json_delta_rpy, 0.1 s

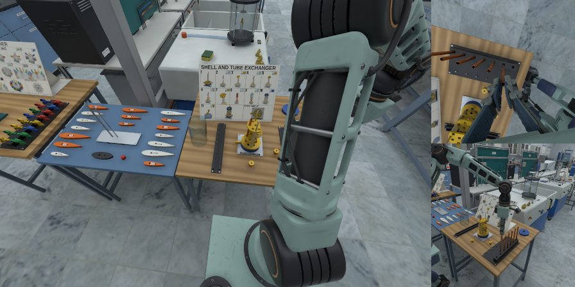R 419 -249 233, 0 0 -100, -86 -50 0, 8. Base. Camera -8 143 705, 58 7 -81, 12 -99 0

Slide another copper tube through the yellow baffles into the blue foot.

{"arm": {"position": {"x": 4.9, "y": 14.0, "z": 20.3}, "grip": 0.00}}
